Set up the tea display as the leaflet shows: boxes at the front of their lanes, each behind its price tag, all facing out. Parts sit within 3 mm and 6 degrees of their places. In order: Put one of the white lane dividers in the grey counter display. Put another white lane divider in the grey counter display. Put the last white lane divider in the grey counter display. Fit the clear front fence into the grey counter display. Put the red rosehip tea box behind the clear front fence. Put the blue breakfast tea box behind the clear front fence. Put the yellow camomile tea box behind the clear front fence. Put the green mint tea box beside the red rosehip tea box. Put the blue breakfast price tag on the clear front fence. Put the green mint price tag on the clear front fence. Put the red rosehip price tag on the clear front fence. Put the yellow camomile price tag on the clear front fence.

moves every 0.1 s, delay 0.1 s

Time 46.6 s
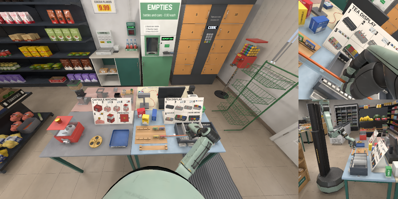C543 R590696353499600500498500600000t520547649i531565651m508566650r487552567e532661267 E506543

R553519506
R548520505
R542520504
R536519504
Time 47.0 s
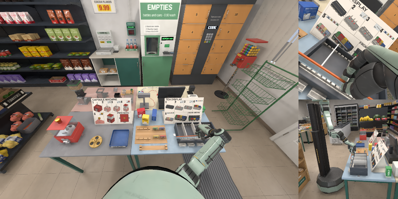C543 R613704355499600499498501600000t520547649i531565651m508566650r487552567e548653274 E506543

R528515503
R519511502
R508506501
R501501501
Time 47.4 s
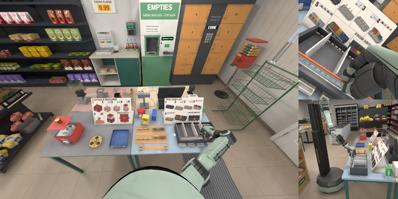C543 R624710356499600500498500600000t520547649i531565651m508566650r487552567e558645278 E506543

hold
hold
hold
R500501504502501499500t501515495i498491496
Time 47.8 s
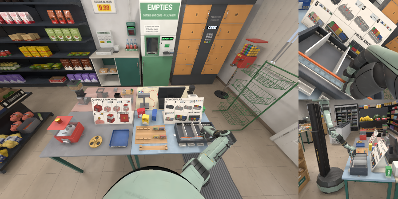C543 R624710356500600500498500600000t520547649i531565651m508566650r487552567e559645278 E506543

R500502508504502498500
R499503507503502498500
R499503504
hold
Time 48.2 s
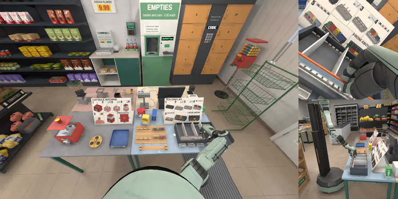C543 R624711359502600504500496600000t519547649i531564650m508566650r487552567e557646278 E506543

hold
hold
hold
R500499499501501499500
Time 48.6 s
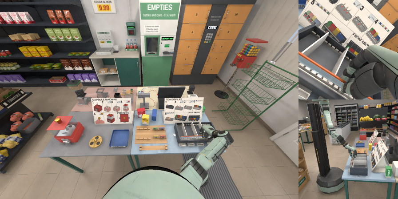C543 R624712359502600504500496600000t519547649i531564650m508566650r487552567e557646278 E506543

R500500499501502498500
R499502499
R499505500
R500506500
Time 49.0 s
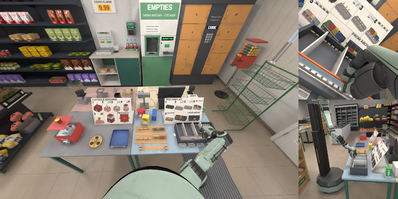C543 R624712359504600505502495600000t519547649i531564650m508566650r487552567e556647277 E506543

R500505500
R500503500
R499502500500500501500
R499504500500500502500
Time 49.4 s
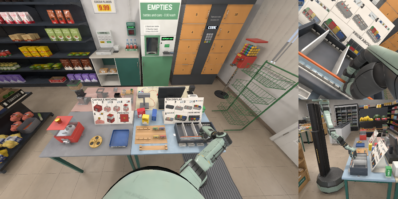C543 R624714359504600505502495600000t519547649i531564650m508566650r487552567e556647278 E506543

R500505500500500502500
R501503500
Rt502515495m499492496
hold
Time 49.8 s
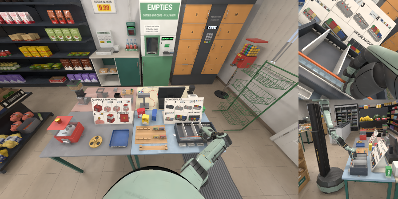C543 R624716359501600504502496600000t519547649i531564650m508566650r487552567e557646278 E506543

hold
R500506500
R500512500
R500514500499500501500
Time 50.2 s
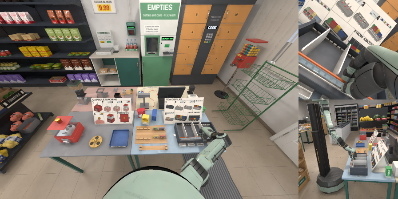C543 R624718359501600504502495600000t519547649i531564650m508566650r487552567e558646278 E506543

R500513500
R500510500
R500506500
R500503500
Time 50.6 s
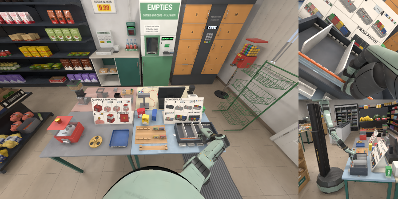C543 R624723359501600504502496600000t519547649i531564650m508566650r487552567e559644280 E506543

R499503500
hold
hold
Rt501508497i499496498m500496498
Rt500501500i500499500m500499500
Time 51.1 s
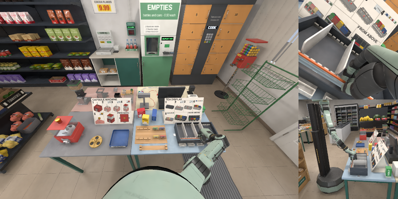C543 R624724359501600504502496600000t519547649i531564650m508565650r487552567e560643280 E506543

Rt500499500i500501500m500501500
R500500500
Rt500500499i500502500m500502500
Rt500499500i500502500
